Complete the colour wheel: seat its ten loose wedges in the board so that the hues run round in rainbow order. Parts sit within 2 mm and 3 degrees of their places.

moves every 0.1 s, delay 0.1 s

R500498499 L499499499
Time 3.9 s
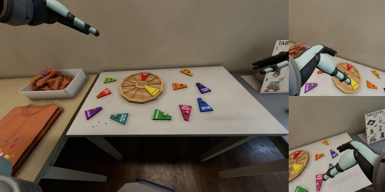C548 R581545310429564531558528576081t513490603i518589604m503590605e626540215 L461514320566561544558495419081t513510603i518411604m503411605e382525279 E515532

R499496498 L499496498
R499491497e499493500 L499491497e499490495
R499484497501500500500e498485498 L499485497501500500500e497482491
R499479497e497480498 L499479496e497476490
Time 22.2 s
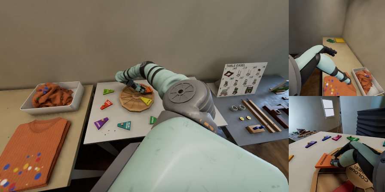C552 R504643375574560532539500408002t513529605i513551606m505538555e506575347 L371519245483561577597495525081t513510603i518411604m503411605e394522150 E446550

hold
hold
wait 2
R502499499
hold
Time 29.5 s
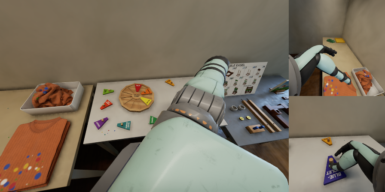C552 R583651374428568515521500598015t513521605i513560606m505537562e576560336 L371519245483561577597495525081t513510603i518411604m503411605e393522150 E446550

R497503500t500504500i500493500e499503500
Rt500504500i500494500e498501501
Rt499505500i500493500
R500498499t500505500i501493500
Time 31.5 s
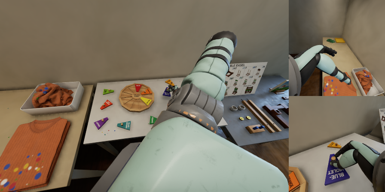C552 R547638373451569553575503566004t513527605i513549606m505537555e570540340 L371519245483561577597495525081t513510603i518411604m503411605e393522150 E446550

R456499495498524501500
R455499496498525500500
R453499495499525500500e460534517
R451499495499526501500e454533515
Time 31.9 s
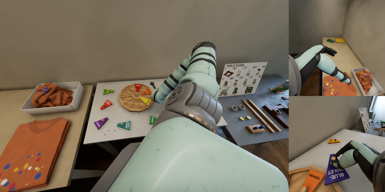C552 R527638372472570565594505535004t513527605i513549606m505537555e561552346 L371519245483561577597495525081t513510603i518411604m503411605e393522150 E446550

R448499496499527501500e448530512
R447499495498528501500e440524509
R445499495499529501500
R443499496499530501500
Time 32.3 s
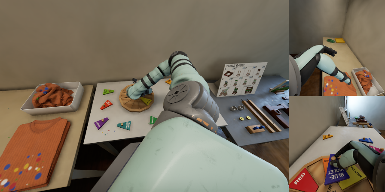C552 R505638370499571570600507495004t513527605i513549606m505537555e538565352 L371519245483561577597495525081t513510603i518411604m503411605e394522150 E446550

R442498496499530502500
R444499496499529502500
R453504497500525502500
R464509498500520502500
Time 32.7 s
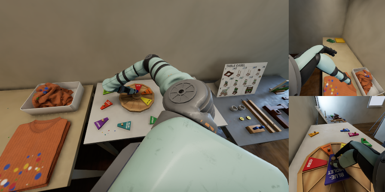C552 R480638369529572563587508451004t513527605i513549606m505537555e507569349 L371519245483561577597495525081t513510603i518411604m503411605e394522150 E446550

R479511499500512502500
R492510499500505501500
R500506499
hold
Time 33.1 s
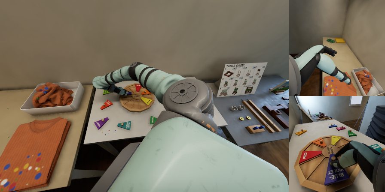C552 R469643368540573556575509434004t513527605i513549606m505537555e493574341 L371519245483561577597495525081t513510603i518411604m503411605e394522150 E446550

hold
R502498500500500501500
R501498500
R501500500
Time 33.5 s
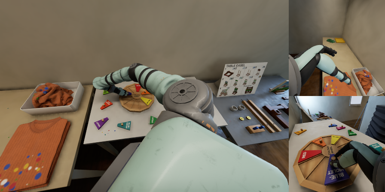C552 R469643368540573556575509434004t513527605i513549606m505537555e493575341 L371519245483561577597495525081t513510603i518411604m503411605e394522150 E446550

R502504499500497502500
R503508499499494504500
R504507499499495503500
R504504499
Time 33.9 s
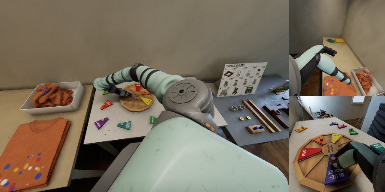C552 R470646368535574557577511438004t513527605i513549606m505537555e495576342 L371519245483561577597495525081t513510603i518411604m503411605e394522150 E446550

R504501499
R505500499500500498500
R503501500499500494500
R500502500499500492500
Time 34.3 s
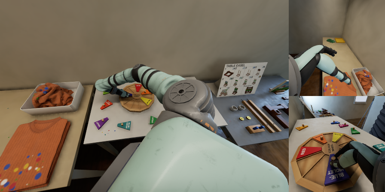C552 R471647368534575557579511439004t513527605i513549606m505537555e496577342 L371519245483561577597495525081t513510603i518411604m503411605e394522150 E446550

R499503499500500492500
R499502499500500494500
R500500500500500497500
hold
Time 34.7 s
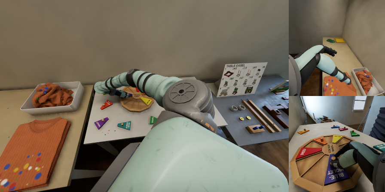C552 R471649368543571556579501439004t513527605i513549606m505537555e490581337 L371519245483561577597495525081t513510603i518411604m503411605e394522150 E446550

hold
hold
Rt500506499i501496499
R501499500499500500500t500502500i500498500
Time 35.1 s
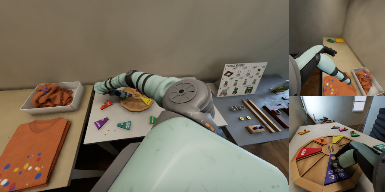C552 R470649368543570556579501439004t513527605i513549606m505537555e489581336 L371519245483561577597495525081t513510603i518411604m503411605e394522150 E446550

R501499500499500501500t500499500i500501500
R501499500499500501500t500498500
R502499500499500501500t500497499i500501499
R502498499499500501500t500497500i500502500
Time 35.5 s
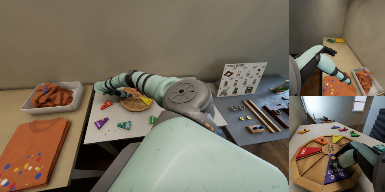C552 R470649368542572555579500439006t513526605i513551606m505537555e489581336 L371519245483561577597495525081t513510603i518411604m503411605e394522150 E446550

R501497499499500501500t500494500i499507500m500500501
R501496500499500501500t500491500i500511500m500499503
R501490500t500494500m500498504
R502483500500499500500i500505500m500498504
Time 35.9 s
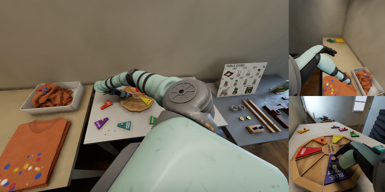C552 R471648368541573554579500439017t513519605i513559606m505536557e490580337 L371519245483561577597495525081t513510603i518411604m503411605e394522150 E446550

R508480502501496499500m500501504
R516482504502492498500m500501503
R528489508504486497500e526483518
R539497512507480496500m500500501
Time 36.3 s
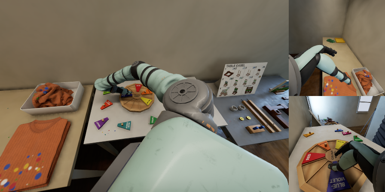C552 R475641370537571560585501447020t513517605i513562606m505536561e496573343 L371519245483561577597495525081t513510603i518411604m503411605e394522150 E446550

R546500515508477496500
R549500516508475497500
R549500517508474498500
R549500517507474499500
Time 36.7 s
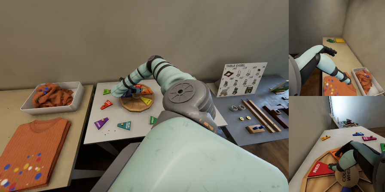C552 R494641377515561578598500481020t513517605i513562606m505536562e515570351 L371519245483561577597495525081t513510603i518411604m503411605e394522150 E446550

R549499517506474500500
R549499518506474501500
R549499518505473501500
R548498519504473501500
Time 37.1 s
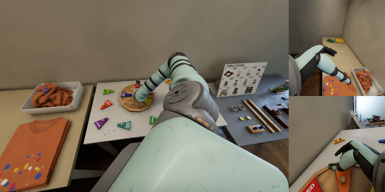C552 R515641385482554582598501521020t513517605i513562606m505536562e541565351 L371519245483561577597495525081t513510603i518411604m503411605e394522150 E446550

R548498519502473500500
R548498519500473500500
R548497520499473500500
R548497521499473499500
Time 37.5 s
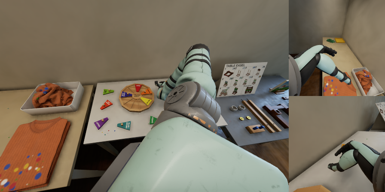C552 R535641394451552569582500558020t513517605i513562606m505536562e558553347 L371519245483561577597495525081t513510603i518411604m503411605e393522150 E446550

R549497521498473497500
R548497522497473496500
R547498522497474495500
R546500520498475494500
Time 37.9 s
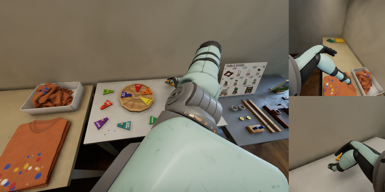C552 R555641402430557542552500586020t513517605i513562606m505536562e566548344 L371519245483561577597495525081t513510603i518411604m503411605e393522150 E446550

R538506517498478495500
R529513512498483496500
R516514506499489497500
R506512502500495499500
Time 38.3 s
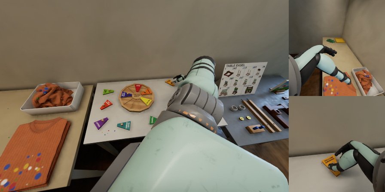C552 R571645408425564518524501597020t513517605i513562606m505536562e567563342 L371519245483561577597495525081t513510603i518411604m503411605e393522150 E446550

R501506500
R499501499501500500500
hold
hold
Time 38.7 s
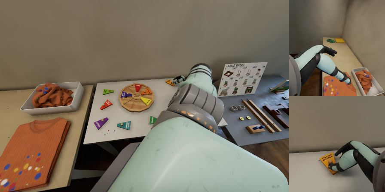C552 R572648409425564516521500598020t513517605i513562606m505536562e567571340 L371519245483561577597495525081t513510603i518411604m503411605e393522150 E446550

R495504500t500504500i500496500
R491510501t500506500i500494500
R491510501t500506500i500493500
R494506500t499506500i500493500
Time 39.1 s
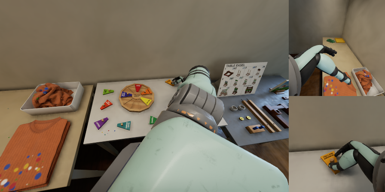C552 R569652409425564516521500598014t513521605i513558606m505536562e566574339 L371519245483561577597495525081t513510603i518411604m503411605e393522150 E446550

R497503499t499505500i500493500
Rt500505500i501493500
Rt500506500i501493500
Rt500504500
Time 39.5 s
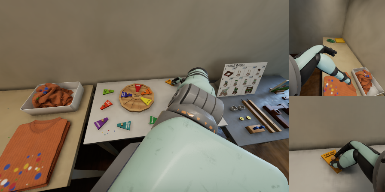C552 R568653410425564516521500598005t513526605i513550606m505536562e566576339 L371519245483561577597495525081t513510603i518411604m503411605e393522150 E446550

Rt500505498i500494498
Rt500507497i501492496m500500498
Ri501492497m500500497
R500496499t501507498i501493498
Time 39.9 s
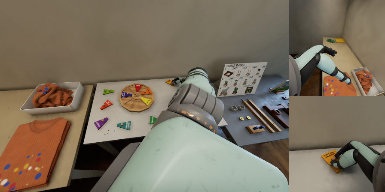C552 R568653410425564516521500598003t513527605i513549606m505536561e566576339 L371519245483561577597495525081t513510603i518411604m503411605e393522150 E446550

R500485499i501494498m500500497
R499473498501501500500
R496466495501504500500
R492464492500509500500m500500498
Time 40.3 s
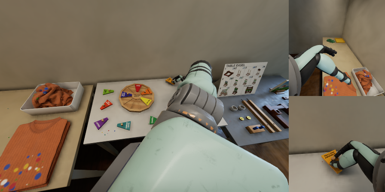C552 R568646409425564518523499597003t513527605i513549606m505536558e566568341 L371519245483561577597495525081t513510603i518411604m503411605e393522150 E446550

R486475487501515500500
R480489482501520501500
R478496481501522501500m500501498
R478498482501521501500
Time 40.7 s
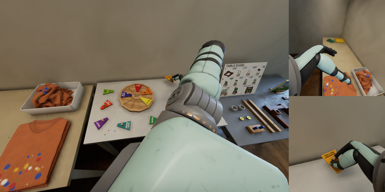C552 R561638405432563538547498588003t513527605i513549606m506536556e568547342 L371519245483561577597495525081t513510603i518411604m503411605e393522150 E446550

R478499482500520501500
R479499483500521500500e494496503
R479499483501522500500e490502506
R477499482502523500500
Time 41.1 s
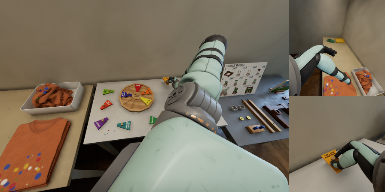C552 R552638398448562558573498568004t513527605i513549606m506537555e567543343 L371519245483561577597495525081t513510603i518411604m503411605e393522150 E446550

R475498481502525500500
R474499480501527500500
R472499480501528500500
R470499479502530499500
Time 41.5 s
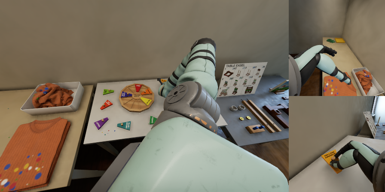C552 R541638390474561574593497536004t513527605i513549606m506537555e561547346 L371519245483561577597495525081t513510603i518411604m503411605e393522150 E446550

R469499479502531499500
R469499480502531499500e459524511
R469499481502531499500e455521509
R469499481502530499500e451516507
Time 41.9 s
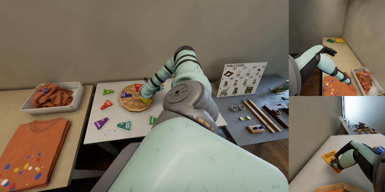C552 R529638381510560579599495491004t513527605i513549606m506537555e546557351 L371519245483561577597495525081t513510603i518411604m503411605e393522150 E446550

R469499481502531499500e450513504
R469499482502531498500
R469499482501531498500
R471500482501530499500
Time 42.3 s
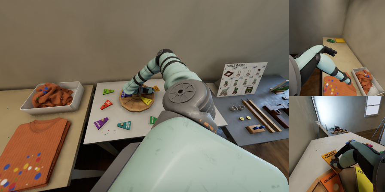C552 R516638373546558567585493448004t513527605i513549606m506537555e526563353 L371519245483561577597495525081t513510603i518411604m503411605e394522150 E446550

R476505485501525499500
R481509488500520499500
R489511492500513500500
R496510496500506500500
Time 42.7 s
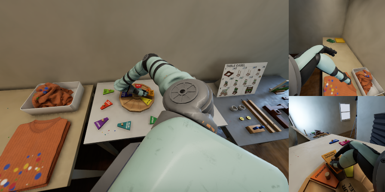C552 R507641366568557547562492422004t513527605i513549606m506537555e510567350 L371519245483561577597495525081t513510603i518411604m503411605e394522150 E446550

R500505498
hold
hold
hold
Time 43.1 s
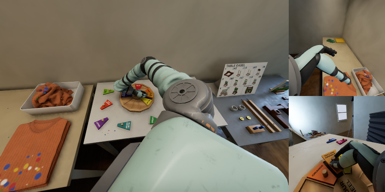C552 R506644366569557545559492420004t513527605i513549606m506537555e507570349 L371519245483561577597495525081t513510603i518411604m503411605e394522150 E446550

hold
hold
R501499500
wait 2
R501504499502498499500
R501509498503497497500
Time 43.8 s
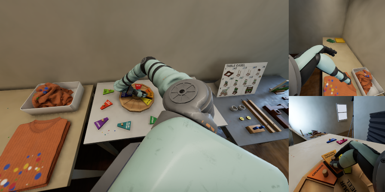C552 R506644366569556546560492420004t513527605i513549606m506537555e507570349 L371519245483561577597495525081t513510603i518411604m503411605e394522150 E446550

R501507498
R500504499
R498502500500500501500
R497500500500500502500
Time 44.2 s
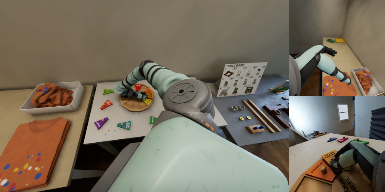C552 R506647366569554548561492421004t513527605i513549606m506537555e505574347 L371519245483561577597495525081t513510603i518411604m503411605e394522150 E446550

R498500499500500505500
R501501499501500508500
R503501499501500508500
R503501499500500507500
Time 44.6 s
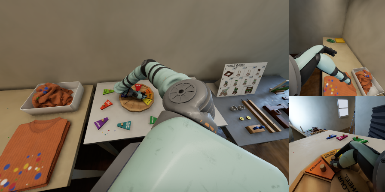C552 R505648366564559549562498421004t513527605i513549606m506537555e508573348 L371519245483561577597495525081t513510603i518411604m503411605e394522150 E446550

R502500500500500505500
hold
R501498499500500500500
hold
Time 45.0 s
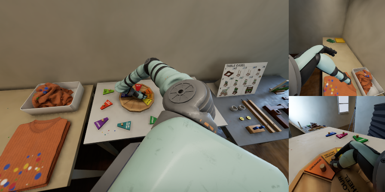C552 R506649366561562549562501421004t513527605i513549606m506537555e512572349 L371519245483561577597495525081t513510603i518411604m503411605e394522150 E446550

Rt500505499i501495499
Rt500502500i500498500
R500499500499500501500t500499500i500501500
Rt500499500
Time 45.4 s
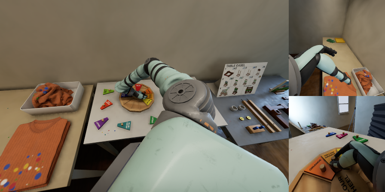C552 R506649366561562549562501421005t513526605i513550606m506537555e512572349 L371519245483561577597495525081t513510603i518411604m503411605e394522150 E446550

R501498499500500501500t500498499i500502499
R501498499499500501500t500497500i499502500
R501498500499500502500t500495500i499507500m500500501
Rt500491500i500510500m500501503
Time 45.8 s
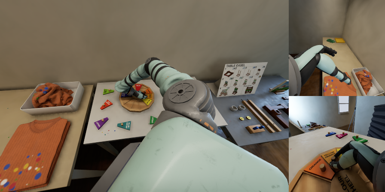C552 R506649366560564548562501421008t513524604i513552606m506537555e512572350 L371519245483561577597495525081t513510603i518411604m503411605e394522150 E446550

R501496499499500501500t500494500m500499506
R501490499
R502483499m500499504
R508480496500496500500
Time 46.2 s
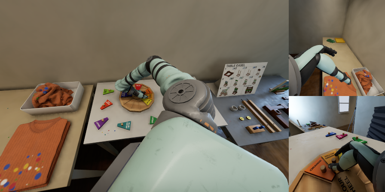C552 R506646366559566547562501421019t513518605i513561606m506537560e514570350 L371519245483561577597495525081t513510603i518411604m503411605e394522150 E446550

R516482493500492500500m500500502
R528488489500486500500
R538495484499480500500
R545499481499476500500
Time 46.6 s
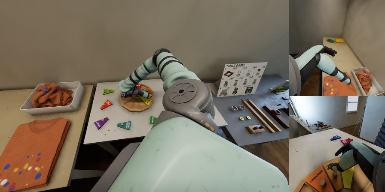C552 R515640362550566557574501433019t513517605i513562606m506536562e522562353 L371519245483561577597495525081t513510603i518411604m503411605e394522150 E446550

R549499481499474500500
R550499480499473500500
R549499480499473500500
R549499481499474500500
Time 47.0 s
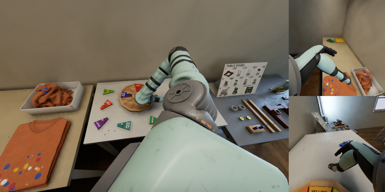C552 R535641355523567571595501468019t513517605i513562606m506536562e540559353 L371519245483561577597495525081t513510603i518411604m503411605e394522150 E446550

R549499481499474499500
R548498481499473499500
R548498482499473500500
R549499483499474500500
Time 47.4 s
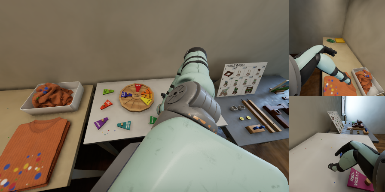C552 R555640346494568573600500508019t513517605i513562606m506536562e557557348 L371519245483561577597495525081t513510603i518411604m503411605e393522150 E446550

R547501483499474500500
R539507485499477500500e520507488
R531513489500482500500
R519514493500489500500
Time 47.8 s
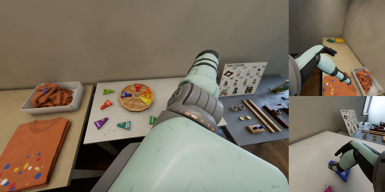C552 R573643340469569565590500543019t513517605i513562606m506536562e568557342 L371519245483561577597495525081t513510603i518411604m503411605e393522150 E446550

R508512496499495500500
R502507499
hold
hold
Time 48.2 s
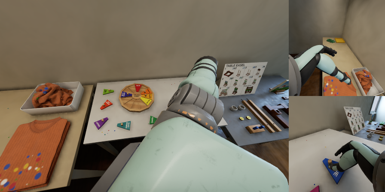C552 R577648338464570562587500550019t513517605i513562606m506536562e569563341 L371519245483561577597495525081t513510603i518411604m503411605e393522150 E446550

hold
R498504503t500503500i500497500
R496510506501500500500t500505500i500494500
R495510507t500505500
